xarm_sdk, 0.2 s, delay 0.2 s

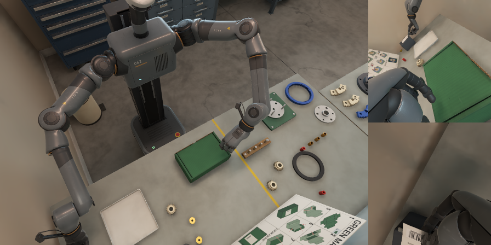R 715 -628 942, 96 -18 -24, -25 -9 -96, 0, tips 17 40 123, 24 52 125, 6 50 123, -13 40 62. L 618 130 996, 10 0 -100, -15 99 -2, 20, tips 17 -21 124, 26 -72 125, 6 -44 75, -13 -40 67. Base. Camera 814 -245 1892, -40 25 -88, 51 86 2
right.set_servo_cartesian([714.9, -628.3, 942.2, -103.8, -7.4, -98.7])
right.set_gripper_position(0)
right.move_thumb(16.6, 39.5, 123.2)
right.move_index(24.0, 52.4, 124.8)
right.move_middle(5.6, 49.8, 122.9)
right.move_ring(-13.2, 40.4, 62.3)
left.set_servo_cartesian([618.1, 130.2, 995.6, -179.1, 5.4, -171.4])
left.set_gripper_position(178)
left.move_thumb(16.6, -21.2, 123.7)
left.move_index(25.8, -71.7, 124.8)
left.move_middle(5.6, -43.9, 74.7)
left.move_ring(-13.1, -40.4, 66.9)
base.move(0.0, 0.0, 0.0)

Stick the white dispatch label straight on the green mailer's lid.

right.set_servo_cartesian([712.4, -628.9, 967.8, -103.7, -7.4, -98.7])
right.move_thumb(17.6, 48.9, 120.2)
right.move_index(23.5, 46.5, 122.6)
right.move_middle(5.6, 48.8, 122.5)
right.move_ring(-13.2, 40.9, 57.9)
left.set_servo_cartesian([617.9, 130.3, 995.9, -179.0, 5.4, -171.3])
left.set_gripper_position(174)
left.move_thumb(16.5, -21.2, 123.8)
left.move_index(25.7, -71.6, 125.6)
left.move_middle(5.6, -43.9, 75.4)
left.move_ring(-13.2, -40.4, 67.0)
base.move(-0.1, 0.0, 0.0)
